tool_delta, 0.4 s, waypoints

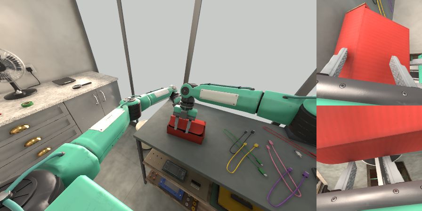R 124 426 397, -13 95 -29, 91 0 -41, 50. L 188 457 549, 44 47 -76, -26 -75 -61, 81. Base. Camera 547, 0 57 82, 100 0 0

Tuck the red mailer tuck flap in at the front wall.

R505500505500502500499 L500501501499500500499 B500500500
